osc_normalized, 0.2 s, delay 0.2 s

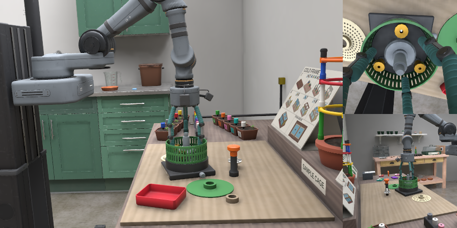R 509 -10 113, 0 0 -100, 86 -51 0, 93. Base. Camera 514 -1223 439, -4 98 -18, 100 4 -4

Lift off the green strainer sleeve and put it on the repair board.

[0.002, -0.001, -0.004, 0.000, 0.000, 0.000, -0.73, 0.000, 0.000, 0.000]
